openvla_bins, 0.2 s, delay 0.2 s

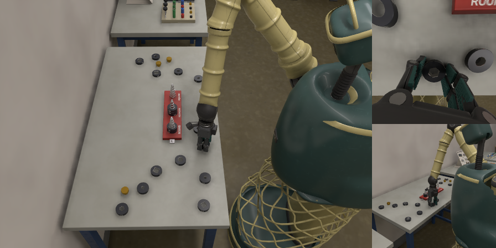R 86 88 1400, 0 64 77, 28 -73 62, 48. Base. Camera 1153, 1 -64 -77

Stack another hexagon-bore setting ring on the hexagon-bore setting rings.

116 103 121 128 123 123 87 128 128 128
